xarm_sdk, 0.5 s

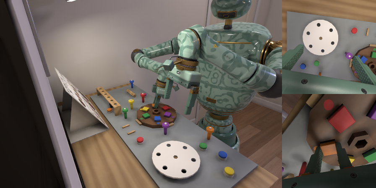R 392 -217 50, 20 -19 -96, 67 74 -1, 31. L 591 73 255, 22 -7 -97, -31 -95 0, 110. Base. Camera 1019 376 550, -59 -67 -45, -73 68 -5
right.set_servo_cartesian([391.5, -216.5, 49.9, -179.5, 16.1, 138.3])
right.set_gripper_position(238)
left.set_servo_cartesian([591.3, 72.6, 254.7, 179.9, -13.1, -18.0])
left.set_gripper_position(850)
base.move(0.0, 0.0, 0.0)

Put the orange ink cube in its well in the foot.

right.set_servo_cartesian([391.8, -217.4, 50.3, -179.5, 16.1, 138.2])
right.set_gripper_position(353)
left.set_servo_cartesian([591.4, 72.6, 254.6, 179.9, -13.1, -18.0])
